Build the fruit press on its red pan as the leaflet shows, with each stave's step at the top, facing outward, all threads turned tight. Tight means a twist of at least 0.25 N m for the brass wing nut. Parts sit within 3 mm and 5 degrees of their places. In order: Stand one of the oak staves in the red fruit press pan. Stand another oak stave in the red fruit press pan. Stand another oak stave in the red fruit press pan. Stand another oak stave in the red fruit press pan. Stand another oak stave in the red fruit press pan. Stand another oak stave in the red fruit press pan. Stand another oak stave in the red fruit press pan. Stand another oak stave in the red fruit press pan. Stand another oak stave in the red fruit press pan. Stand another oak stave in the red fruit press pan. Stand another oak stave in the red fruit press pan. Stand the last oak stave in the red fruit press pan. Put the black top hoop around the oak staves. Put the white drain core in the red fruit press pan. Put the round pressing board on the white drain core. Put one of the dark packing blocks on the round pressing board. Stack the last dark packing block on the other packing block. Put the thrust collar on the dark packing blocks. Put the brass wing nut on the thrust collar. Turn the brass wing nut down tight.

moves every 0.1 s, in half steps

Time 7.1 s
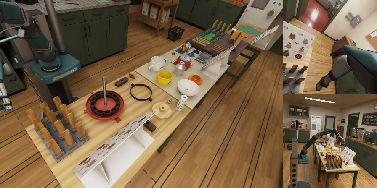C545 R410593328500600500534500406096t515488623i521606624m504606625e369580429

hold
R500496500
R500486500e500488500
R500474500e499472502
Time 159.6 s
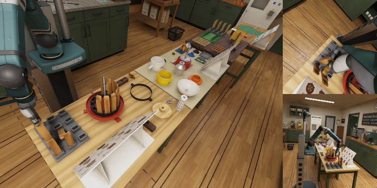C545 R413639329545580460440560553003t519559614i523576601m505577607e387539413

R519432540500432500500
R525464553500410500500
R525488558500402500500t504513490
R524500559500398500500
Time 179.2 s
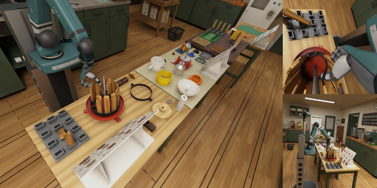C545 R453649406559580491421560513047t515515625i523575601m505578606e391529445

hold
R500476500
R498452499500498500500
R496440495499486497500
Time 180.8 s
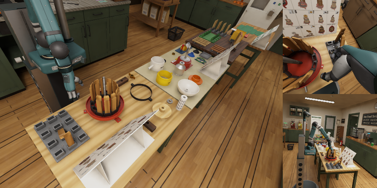C545 R435647391523587543495545411047t515515625i523575601m505578606e382527445

R461522448471412516500
R462520446469412519500
R465520444468412521500
R467518440467412525500
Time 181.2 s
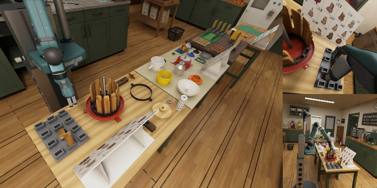C545 R427652380489596526546529416047t515515625i523575601m505578606e384529439

R468516438466410527500
R471514438466410531500
R475512438465410533500
R481510436464410535500
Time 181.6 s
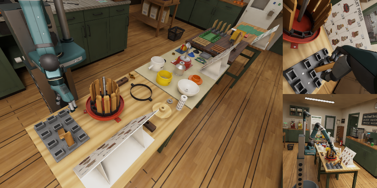C545 R420655364462591482587528458047t515515625i523575601m505578606e386530433

R483510437463410537500
R485506441461412540500
R489508443462414543500
R493522448465420542500
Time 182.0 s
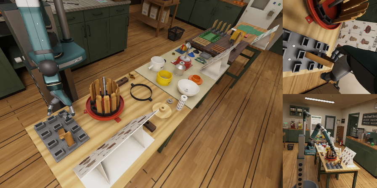C545 R418656350465569436587549504047t515515625i523575601m505578606e388533427

R495538456467430539500
R497548473479456525500
R497548489489480512500
R499532497
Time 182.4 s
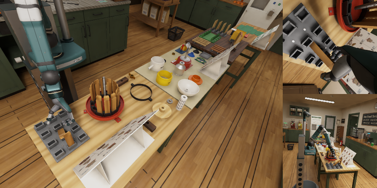C545 R418665344475555420576563519047t515515625i523575601m505578606e392538417

hold
R500502500500500500500
hold
R500500500
hold
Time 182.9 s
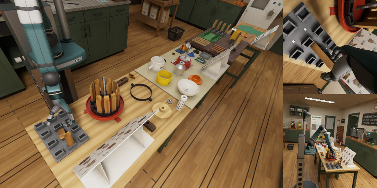C545 R418665344475555420575563519047t515515625i523575601m505578606e393539416

R503502499
R511518488
R520534477
R525544468
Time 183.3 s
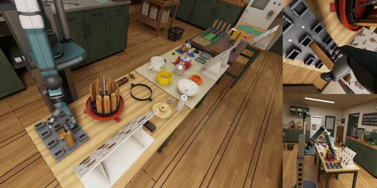C545 R420670341475555420576562520047t515515625i523575601m505578606e395542412

R527544469501500498500
R525540473
R518534476
R502520476
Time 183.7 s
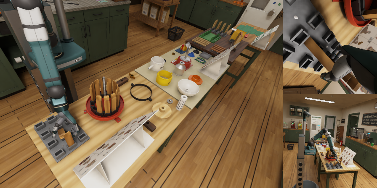C545 R424678335476555420576562520047t515515625i523575601m505578606e400549404

R488508477499502502500
R477500480499502502500
R477498480498502503500
R485500487
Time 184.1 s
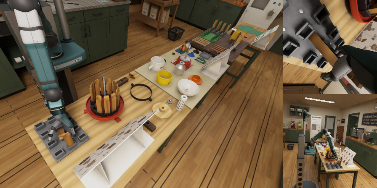C545 R420678331474554420575564518048t515515625i523575601m505578606e399550402

hold
hold
hold
R493496501500502500500
R488494500501504498500
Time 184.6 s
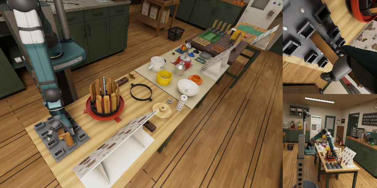C545 R420678331473554420575564518048t515515625i523575601m505578606e398550402

R488490505499504497500
R491486508495502497500
R489482515490500497500
R486480520489500496500
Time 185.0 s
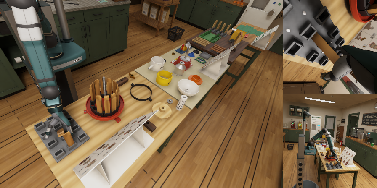C545 R417675333473552419577563515048t515515625i523575601m505578606e396548404

R486480524486498497500
R484480528485496498500
R483482530483496497500
R481484530483498497500
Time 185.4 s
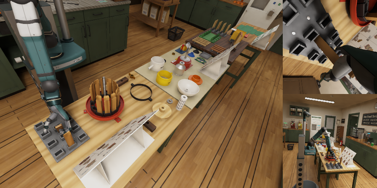C545 R415671338476544414578562510048t515515625i523575601m505578606e395545407

R480488528486498497500
R481490526488498498500
R483492522488498498500
R485494519489498499500
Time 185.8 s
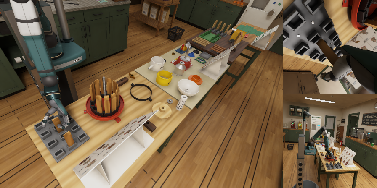C545 R411668344477536409579561504048t515515625i523575601m505578606e394544409

R485496514493498501500
R486498513496498502500
R489498512
R491500508499500502500
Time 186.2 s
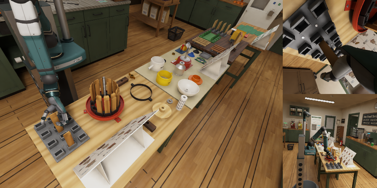C545 R409667346478532408578562503048t515515625i523575601m505578606e393543409

R494500503
R496500502
hold
hold
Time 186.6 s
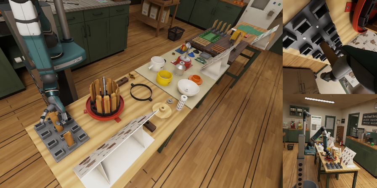C545 R408667347478532408578563503048t515515625i523575601m505578606e393543409

hold
R505500496500498500500
R511496493
R516482493503496502500
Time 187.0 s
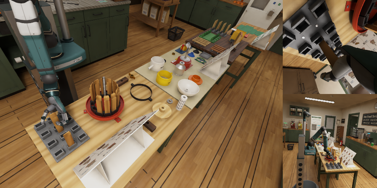C545 R409667346478532408578563504048t515515625i523575601m505578606e393543409

R518466496507496504500
R519440499516494509500
R517418498526492515500
R513404498536488525500
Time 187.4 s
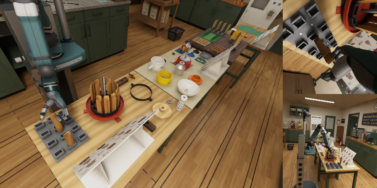C545 R413654346480542412572568516048t515515625i523575601m505578606e388535423

R506406497543488529500
R495430497545516509500
R486462501541552489500
R478490506536582472500
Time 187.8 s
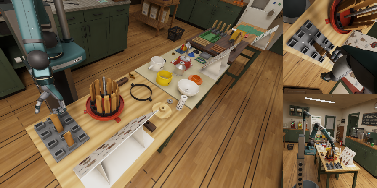C545 R411643347465566433575562523048t515515625i523575601m505578606e384530433

R477506512530600467500
R479512516527608465500
R484512521525612464500
R490510522524612465500
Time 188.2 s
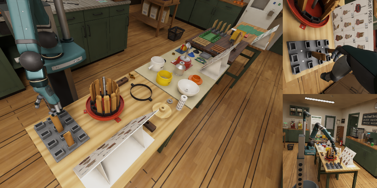C545 R407646353451586482585542468048t515515625i523575601m505578606e383531431

R493510524523612467500
R499508522522612469500
R503506523521612471500
R507504520520610472500
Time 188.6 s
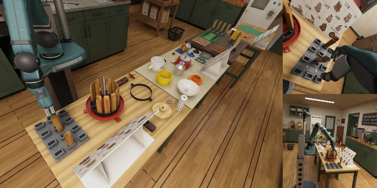C545 R407648358471593523553536423048t515515625i523575601m505578606e382531430

R511502518519610474500
R514502512520610477500
R516500509519608479500
R515500502518608480500
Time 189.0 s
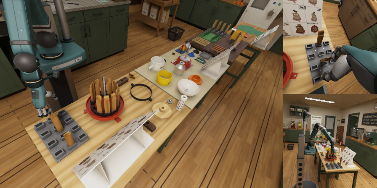C545 R412648362514590542492543410048t515515625i523575601m505578606e382531430

R514498499516608484500
R515498494515608486500
R514498492516606488500
R512500486515606490500
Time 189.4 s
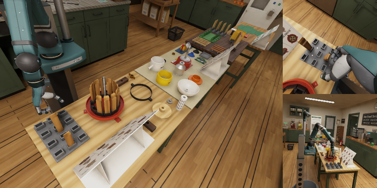C545 R416647360554581522435557451048t515515625i523575601m505578606e383531430

R510500483514608492500
R505500480513608493500
R500500479514608496500
R498502478513606498500
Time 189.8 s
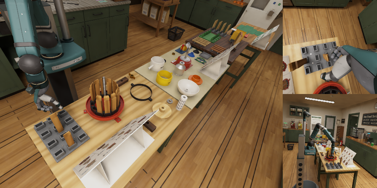C545 R418647355560578484423562514048t515515625i523575601m505578606e384532427

R496502479510602499500
R494504483507582499500
R493502489506558501500
R495500493503530502500
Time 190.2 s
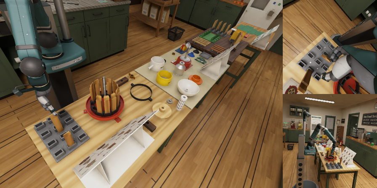C545 R416648351545580460441560553048t515515625i523575601m505578606e386533424

hold
R500500500500502500500
R500500500
hold
Rt500509500
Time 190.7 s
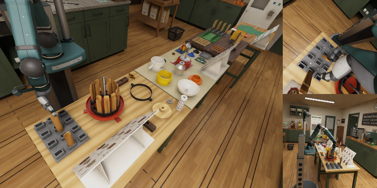C545 R416648350544580459442560555048t515515625i523575601m505578606e386534424

Rt498514501
Rt499518499
Rt501519498
Rt503520496
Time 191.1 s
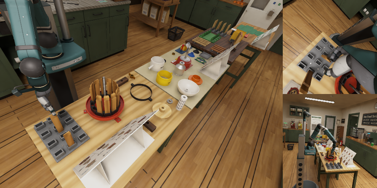C545 R416648350544580459442560555029t514533624i523575601m505578606e386534424

Rt503516497
hold
hold
Rt500502499
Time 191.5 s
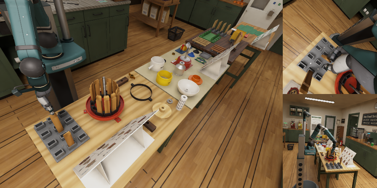C545 R416648350544580459442560555014t517549621i523575601m505578606e386534424

hold
hold
R501514498500498500500
R502528497500496500500
R501534498
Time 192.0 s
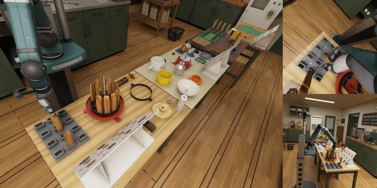C545 R416651350545580460441560554013t517549621i523575601m505578606e387535422

R500534500
R499532502
R500528500
R500516500
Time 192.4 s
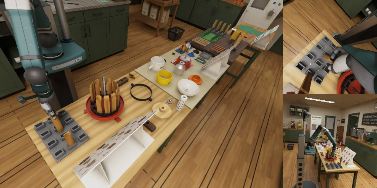C545 R416657350545580460441560554013t517549621i523575601m505578606e389537418

R500506500
hold
hold
R500500500t502510494
Rt503514492
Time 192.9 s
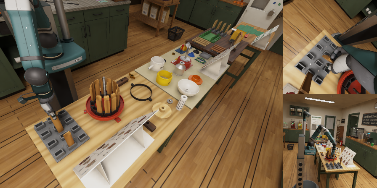C545 R416658350545580460441560554011t518551620i523575601m505578606e389537418

hold
hold
Rt502509494
Rt503512491m500499500
Rt503515488
